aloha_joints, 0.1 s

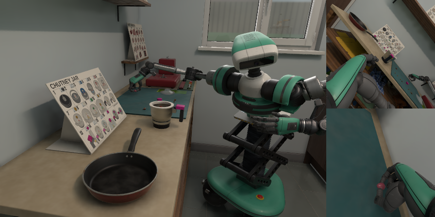R joints -22 86 58 76 83 -64 -20, 532 -672 835, 0 -22 -98, 100 -4 1, 5, tips 17 32 106, 18 59 108, 7 44 66, -10 42 59, -22 41 53. L joints 57 130 -68 139 38 53 129, 378 228 904, -5 -100 -4, -100 5 2, 96, tips 15 22 118, 21 -115 119, 4 -116 120, -13 -116 117, -28 -112 96. Torso joints 77. Base. Camera 1300 717 1244, -56 -76 -32, -81 59 3
[1.000, 2.260, -1.189, 2.426, 0.667, 0.917, 2.259, 1.00, 0.015, 0.022, 0.118, 0.021, -0.115, 0.119, 0.004, -0.116, 0.120, -0.013, -0.116, 0.117, -0.028, -0.112, 0.096, -0.389, 1.504, 1.017, 1.325, 1.457, -1.109, -0.340, 0.05, 0.017, 0.032, 0.106, 0.018, 0.059, 0.108, 0.007, 0.044, 0.066, -0.010, 0.042, 0.059, -0.022, 0.041, 0.053, 0.077, 0.000, 0.000, 0.000]

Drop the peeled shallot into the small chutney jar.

[1.000, 2.260, -1.190, 2.426, 0.667, 0.917, 2.258, 1.00, 0.015, 0.022, 0.118, 0.021, -0.114, 0.119, 0.004, -0.115, 0.120, -0.013, -0.116, 0.117, -0.028, -0.113, 0.096, -0.367, 1.517, 1.009, 1.484, 1.408, -1.155, -0.159, 0.02, 0.017, 0.033, 0.105, 0.019, 0.055, 0.106, 0.007, 0.044, 0.067, -0.010, 0.042, 0.060, -0.021, 0.041, 0.054, 0.077, 0.000, 0.000, 0.000]
